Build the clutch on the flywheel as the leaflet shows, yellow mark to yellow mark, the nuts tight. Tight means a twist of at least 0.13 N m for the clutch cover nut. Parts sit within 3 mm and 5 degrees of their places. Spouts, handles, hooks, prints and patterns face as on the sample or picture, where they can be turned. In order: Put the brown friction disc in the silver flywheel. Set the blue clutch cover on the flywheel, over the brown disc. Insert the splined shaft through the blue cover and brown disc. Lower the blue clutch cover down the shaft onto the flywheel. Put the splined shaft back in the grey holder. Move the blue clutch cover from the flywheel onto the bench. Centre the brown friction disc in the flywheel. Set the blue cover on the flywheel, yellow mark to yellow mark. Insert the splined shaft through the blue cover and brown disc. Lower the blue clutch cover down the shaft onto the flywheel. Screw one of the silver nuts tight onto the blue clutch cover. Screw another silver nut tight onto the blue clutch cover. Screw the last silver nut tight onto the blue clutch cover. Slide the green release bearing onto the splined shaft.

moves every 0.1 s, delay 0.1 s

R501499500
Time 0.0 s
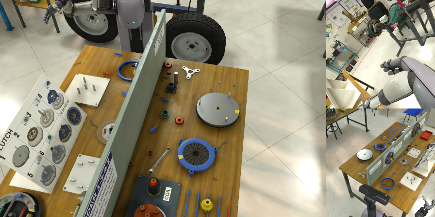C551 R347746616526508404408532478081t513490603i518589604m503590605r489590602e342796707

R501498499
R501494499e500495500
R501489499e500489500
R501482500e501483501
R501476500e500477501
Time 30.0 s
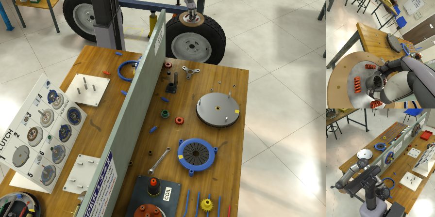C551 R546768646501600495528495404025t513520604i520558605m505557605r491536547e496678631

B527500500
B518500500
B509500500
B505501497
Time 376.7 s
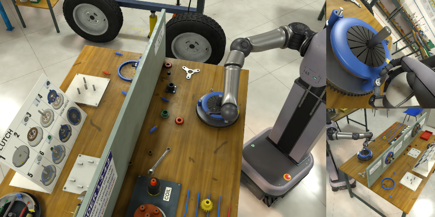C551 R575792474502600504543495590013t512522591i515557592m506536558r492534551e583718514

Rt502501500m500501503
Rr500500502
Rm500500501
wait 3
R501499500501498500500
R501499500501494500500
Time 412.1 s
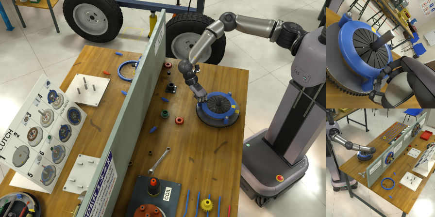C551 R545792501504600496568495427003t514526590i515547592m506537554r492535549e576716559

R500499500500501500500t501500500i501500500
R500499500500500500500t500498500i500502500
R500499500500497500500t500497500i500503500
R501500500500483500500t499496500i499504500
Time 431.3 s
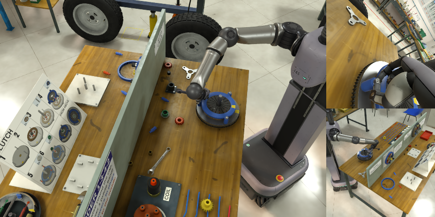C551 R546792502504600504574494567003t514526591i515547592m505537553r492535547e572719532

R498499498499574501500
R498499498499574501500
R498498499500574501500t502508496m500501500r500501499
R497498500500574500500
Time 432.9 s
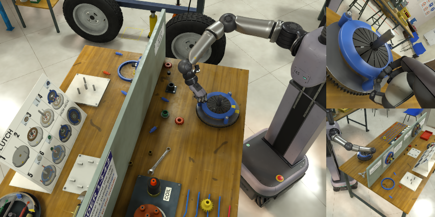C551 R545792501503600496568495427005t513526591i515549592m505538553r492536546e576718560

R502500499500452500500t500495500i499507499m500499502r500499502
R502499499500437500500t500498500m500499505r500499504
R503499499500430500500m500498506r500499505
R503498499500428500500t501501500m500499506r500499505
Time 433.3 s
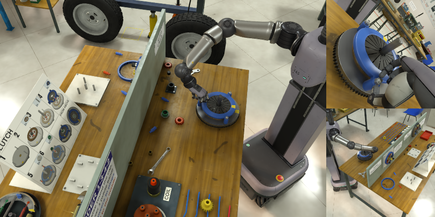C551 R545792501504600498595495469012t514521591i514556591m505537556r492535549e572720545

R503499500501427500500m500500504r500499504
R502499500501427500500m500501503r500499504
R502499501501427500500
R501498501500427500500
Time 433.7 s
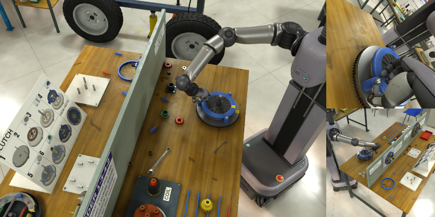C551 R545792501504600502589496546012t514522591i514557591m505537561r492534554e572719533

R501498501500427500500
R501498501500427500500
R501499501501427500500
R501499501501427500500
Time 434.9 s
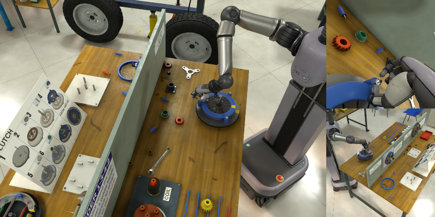C551 R544792502496600501401496515012t514522591i514557591m505537562r492534555e577701557

R501499498500430501500t500503500i500497500
R501499498500447501500t500504500i500496500
R501498498500468501500i500496501
R501499498500488500500i500496500
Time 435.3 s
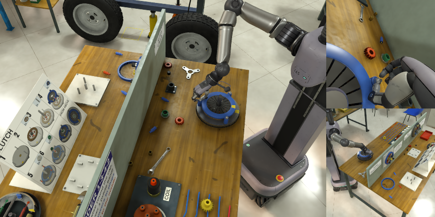C551 R544792502496600498410495456007t515526590i515554591m505537562r492534555e583701569

R501499499500503500500t500502500
R501499500500526500500t500499499i500499499
R501499500500547500500t500501498i500497498m500500499r500500499
R501499500500563500500t501504497i501495497m500500497r500500497e480505457
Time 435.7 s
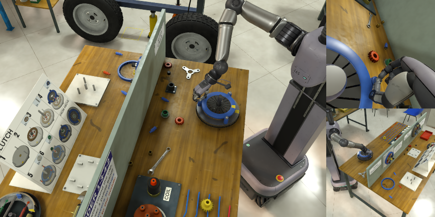C551 R544792502496600498407495463005t514527590i515551591m505537562r492534555e581701567

R502500499500570501500t501506497i501494497
R503500499500572501500t501505498i501496499m500500497
R503500499501573501500t501506498m500500497r500500498
R503500498501574500500t501507498i501495499r500500498
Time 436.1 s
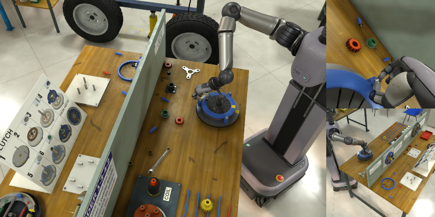C551 R544792503496600501407495536004t514526590i516548590m506537559r492534552e575703550

R502500498501574500500t501508497m500500497r500500498
R502500498500574500500r500500498
R502500497500574500500t501507498m500500498r500500498
R502500497500574500500t502506498m500500498r500500498
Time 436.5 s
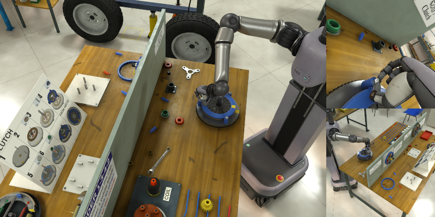C551 R545792503498600504462495592003t514527590i516548591m506537555r492534550e573708537

R501500497500574499500t502505498i500496498r500501498
R501501497500574499500t502504498i500497498m500501498
R500501497500573500500t501503499i500498499m500501499
R500500498500574500500m500500501r500501500
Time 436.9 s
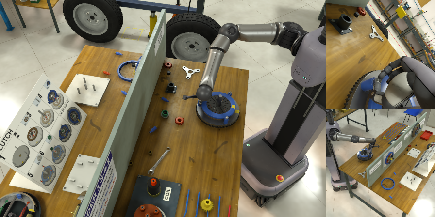C551 R546792502502600505540495592003t515527590i515549591m506538553r492535548e572715531

R500500498500574500500
R499500498500574500500t501504499i501496498m500500501
R499500499500574500500
R498501500500574500500m500500499
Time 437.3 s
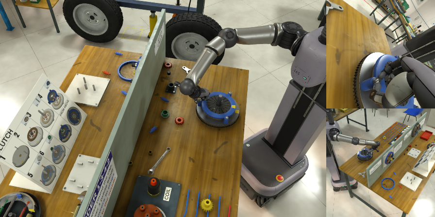C551 R546792501505600502593495535004t514527590i515549591m506537554r492536548e572720535

R498501500500574500500
R499501501500574500500
R499500501500571500500t502505498r500501499
R500499501499553500500
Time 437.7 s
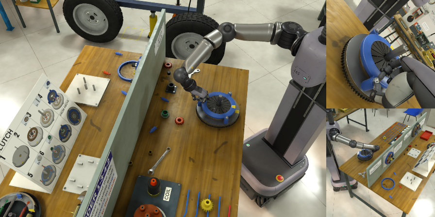C551 R545792500504600499591495458003t513527590i516548590m506537553r492536548e574719552

R500500501499531500500t503504499i500498500
Ri500497499m500500501r500499501
Rt503505498i500496498
Rm500501500
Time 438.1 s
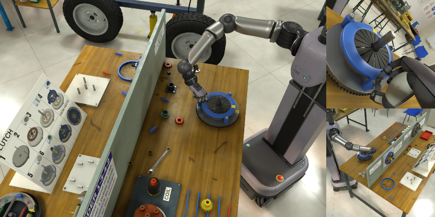C551 R545792501504600497570495429003t513527590i515548591m506537554r492536547e576718559

hold
R501500501500501500500t501503499i500498499m500500499
R501500501500502500500t500500501i500500501m500499500
R501501501500501501500t500498500i500502500
R501501501500497501500t500497500i499503500
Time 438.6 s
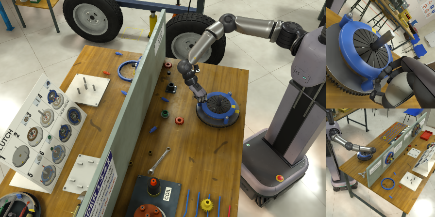C551 R545791501505600497569494428004t513527590i515548591m506537553r492535548e576718560

R501501500500484501500t500495501i499505500
R501500500500465501500t500496500i499505500m500500501
R501499499500448501500t501498500i500505500m500500504r500499503
R502499499500438500500i500503500m500500505r500499505
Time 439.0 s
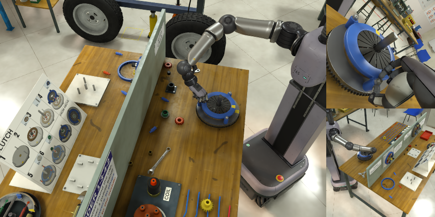C551 R545792501504600497583495444011t513522591i515554591m506537554r492535548e574719552

R502499499500434500500m500500505r500499505
R503498499500434499500m500500505r500499504
R503498500500433500500
R502498500501433500500r500500502
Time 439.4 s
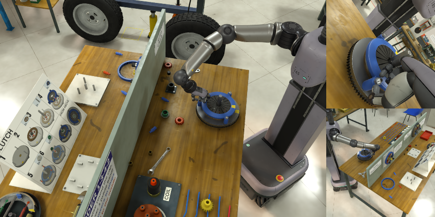C551 R545792501505600500599495511012t514522590i515556591m506537561r492534554e572720537

R502499501500433500500
R501499501501433500500e501489489
R501499501500433500500t500501500i500499500
R501499501500433500500t500504499i500497499m500500499r500500499
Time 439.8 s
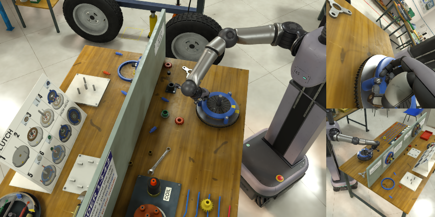C551 R545792502503600504566495575012t514522590i515556591m506537562r492534555e572717532

R501498501500443500500t500505500i500496500m500500501r500500501
R501498500500461500500i500496500r500500501
R501499500500481500500i500496501r500500501
R501499499500496500500t500502500
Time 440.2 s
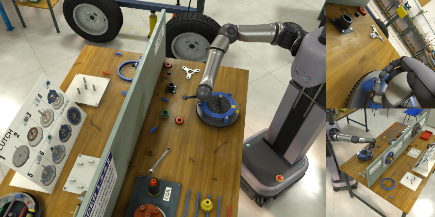C551 R545792502501600505513495599005t514526590i515552591m506537562r492534556e572712533

R501499499500515500500t500498500i500499500r500500499
R501499499501537500500t501501498i501498498m500500498r500500498
R501500498500556500500t501504498i501496497m500500497r500500497
R501500498500567500500t501507497i501493497
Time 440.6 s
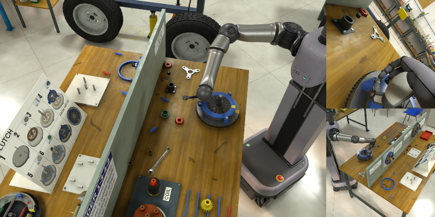C551 R545792502502600505532495595004t514527590i516550591m506537562r492534555e572715532

R501500498500571500500i501494498m500500497r500500498
R501500498500573500500m500500497r500500498
R500500498500573500500r500500498
R499500499500573499500m500500497r500500498
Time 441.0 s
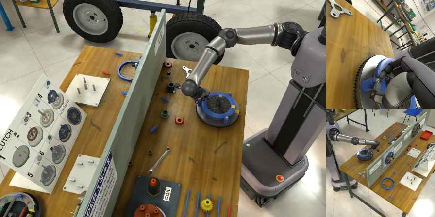C551 R546792501504600502589496546003t513527589i516549590m506537558r492534552e572720535

R499500500500561499500r500500498
R500500500500541499500
Rt503505498m500500498r500500498
Rm500500498r500501498
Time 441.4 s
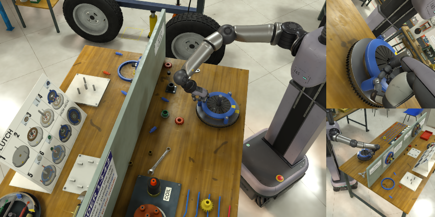C551 R545792501505600499599495486003t512527590i516549591m506537555r492534550e572721543

Ri500496498
Rt504504498m500501498r500501499
Rt503503499i500497499m500501499
R501500501500501500500t501501500i501499500m500500501
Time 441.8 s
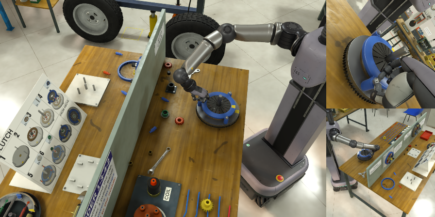C551 R545792501505600499598495483004t513527590i515549591m506538553r492535548e572721544

R501499501t500499500i501501500m500499501r500499500
R501499501500498500500t499498500i500503500
R501499501500492500500t499496500i499504500
R502498500500474501500t499495500i499505500m500500501r500500501
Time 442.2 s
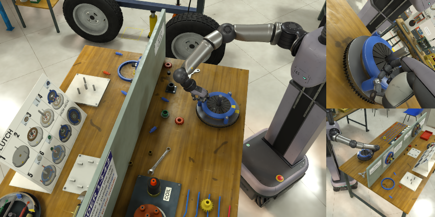C551 R545792501505600499599494486007t512525590i515552591m506537554r492534548e572721544

R502499500500456501500t501497500i499504500m500500504r500500504
R503499499500442501500t502499501m500500505r500499505
R502499500500435500500i500502501m500500505r500499505
R502498500501433500500m500500505r500500504
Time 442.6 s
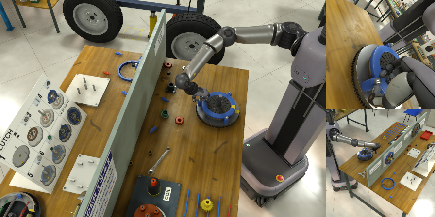C551 R545792501504600501593496537011t514523590i515555591m506537559r492533553e572720535

R502498501501433500500t501501500
R501498501501433500500t501503499i500497499
R501499501501436500500t501503500i500496500
R501499501500452500500t500504500i500495500
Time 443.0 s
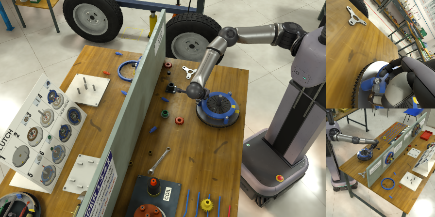C551 R545791502502600504544495590008t515525590i515554591m506537562r492534555e572715532

R501499500500471500500i500496500
R501499500500489500500i501495500
R501499500500500500500t500502500i501495500
Rt500497500i501495500
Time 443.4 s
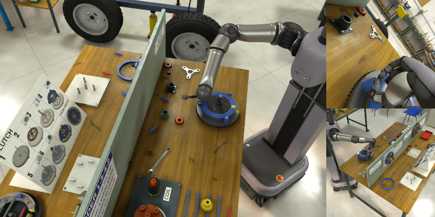C551 R545791502501600505522495597003t515527591i516548592m506537562r492534555e572713532

R501499499500504500500t500502498i500496498
R501500499500503500500m500500499r500500499
R501500498500504500500t500504498i500496497
R502499498500505500500t501505499i501495498m500500498r500500498
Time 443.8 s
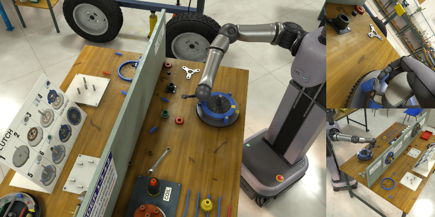C551 R545791502501600505525495597003t514527590i515548592m506537561r492534554e572713532

R502499499500505500500i501494497
R502499499500505500500t501505498m500500498r500500498
R502500499500505500500t501506498i501492496
R501500499500506500500t501507497
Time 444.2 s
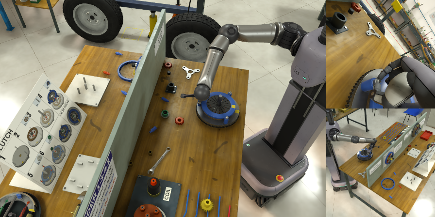C551 R545791502502600505530495595003t514527590i515548592m506537559r492534552e572713532

R501500499500506500500i502491495m500500499
R501500499500506500500t501508496r500501499
R501500499500505500500
R501500499500505500500t502509496i502489494m500500499
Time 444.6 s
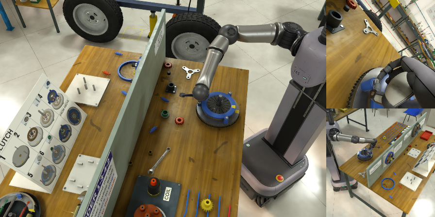C551 R545791502502600504537495593003t514527590i516548592m506537558r492535551e572714532

R501500499500505500500t502510495
R501500499500505500500
R501500498500505500500t502511494i503488492m500500499r500500499
R501500498500506500500
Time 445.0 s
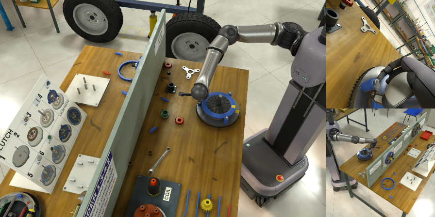C551 R545791502502600504541495591003t514527590i515548592m506537557r492535551e572714532

R502500498500506500500t503513494i503487492
R502500498500506500500i503486491m500500499
R502500499501505500500t502514493r500500499
R501500499501505500500i503485490
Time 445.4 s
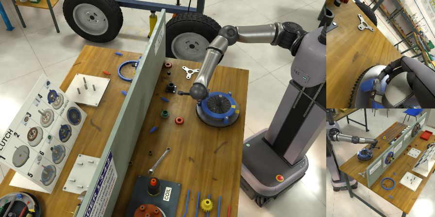C551 R545791502503600504546495588002t514528590i516548592m506537556r492535550e572715532

R501500499501505500500t503515492
R501500499500506500500i503484489m500500499
R501500499500506501500t503516491i503483488
R501500499500505501500
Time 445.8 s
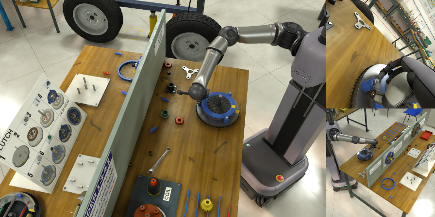C551 R545791502503600504551495586003t514527590i516548592m506537556r492535549e572716531

R501500499500505500500t503517490r500501499
R501500498500507500500t504518490i504482487m500500499
R501500498500510500500
R502500498500513500500t504519489i504481486
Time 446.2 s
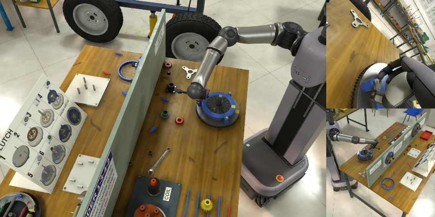C551 R545791502503600504558495581002t513528590i515548592m506537555r492536549e572716531

R502500498500515500500
R502500498500517500500t505520488i505480485m500501499r500500499
R502500498500517500500
R501500498500517500500t505521486i505479483
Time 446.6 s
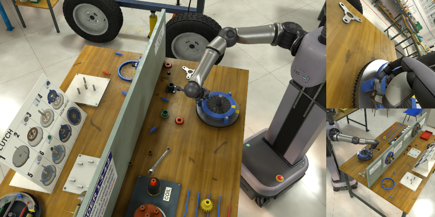C551 R545791502504600503571495570003t513528590i515548592m506538554r492536548e572717532

R501500498500517500500
R501500498500517500500
R502500498500516500500t506522485i505478482m500500499
R502500498500512500500
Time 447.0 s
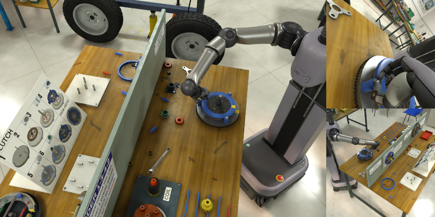C551 R545791502504600503582495557003t511527590i516549593m506538553r492536548e572718532

hold
hold
hold
hold
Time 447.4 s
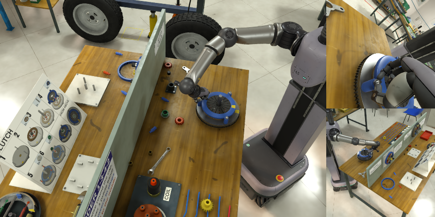C551 R545791502504600502584495553003t511527590i516549593m506538553r492536548e572719533

Rt505512493i502487492
Rt501500500i500499500
Rt500498500i500501500
Rt500497500i500503500
Rt500496500i500505500
Rt500493500i499510500m500499502r500499502
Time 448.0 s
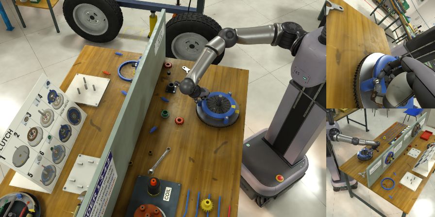C551 R546791501504600502585495553006t511525590i516550593m506538553r492536548e572719533

Rt502495500i499508499m500499506r500499504
R501499500t502497500m500498506r500499505
Rt502500500i499501499m499499506r500499505
Rm499500504r500499504
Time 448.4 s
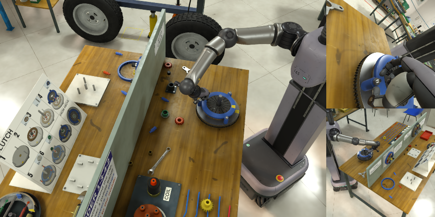C551 R545791501505600502585495553015t513520590i515559592m506536558r492535552e572719533

R501496500t501500500
R501491500m500501502
R501482500
R501474500
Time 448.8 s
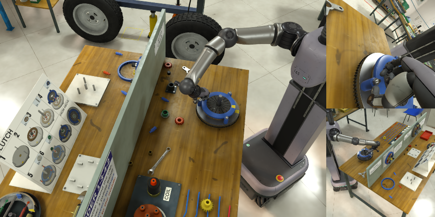C551 R545790501504600502585495553015t514520590i514558591m505536562r492534555e572718533

R501473500
R501481500
hold
hold
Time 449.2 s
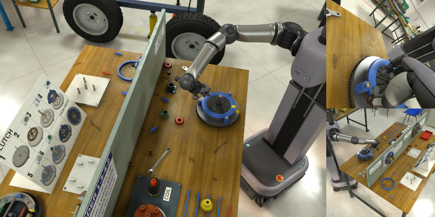C551 R545783502504600502585495553015t514520590i514558591m505537562r492534555e572714535

hold
hold
Rt500500501i500501502m500500501
Rt501495507i500507509m500500510
Rt500484513i501519513m499511528
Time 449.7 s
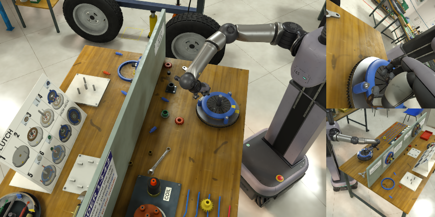C551 R545783502504600502585495553019t514518595i514563598m505536568r492534555e572714535

Rt502475512i503526510m499537539
Rt499475506i505522504m500549532
Rt498483501i505511500m501537516
Ri503504499m501522502
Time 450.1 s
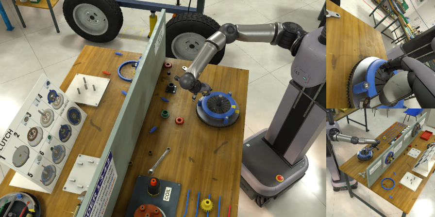C551 R545783501504600502585495553081t513491604i519588605m505582606r492534555e572714535

Rm501510499
hold
R498495499500496501500t500508501i500492501m500491500
R493489497499489502500t500516501i500488501m500488500
